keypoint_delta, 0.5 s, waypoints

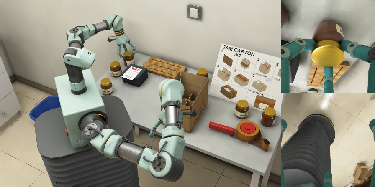R 50 1080 982, 0 100 0, -52 0 -85, 142, tips 0 -82 147, 71 41 147, -71 41 147. L -177 1298 1895, 22 97 -7, -25 13 96, 53, tips 0 33 145, 30 -16 146, -32 -17 146. Base. Camera 1380, -5 65 75, 100 7 0

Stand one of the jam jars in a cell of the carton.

R499500500499499497503499504t500500500i500500500m501500500 L520385475504498489501503519t500486495i478510491m523512491 B500500500
